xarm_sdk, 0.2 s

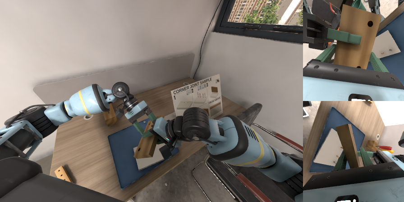R 396 78 191, 5 66 -75, 5 75 66, 40. L 434 85 196, -36 -70 -62, 6 65 -76, 100. Base. Camera 191 20 580, 73 18 -66, 23 -97 0
right.set_servo_cartesian([396.4, 77.6, 191.4, 138.9, 0.1, 176.0])
right.set_gripper_position(309)
left.set_servo_cartesian([433.8, 84.7, 195.8, -129.2, -11.1, 161.6])
left.set_gripper_position(771)
base.move(0.0, 0.0, 0.0)

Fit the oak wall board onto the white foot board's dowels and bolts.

right.set_gripper_position(0)
left.set_servo_cartesian([433.7, 84.8, 196.3, -129.1, -11.2, 161.6])
left.set_gripper_position(693)
